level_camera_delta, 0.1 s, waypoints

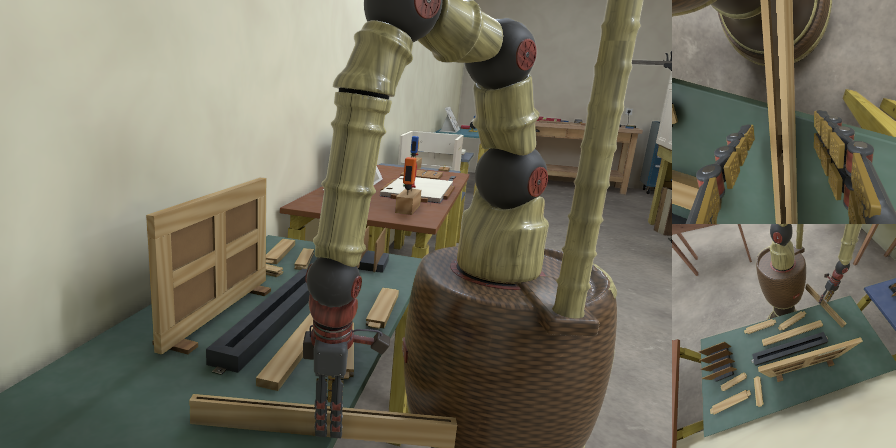R 16 573 790, 2 98 20, -8 20 -98, 66. Base. Camera 627, 1 28 96, 100 -4 0

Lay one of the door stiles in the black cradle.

R488498506485500502476 B500500500
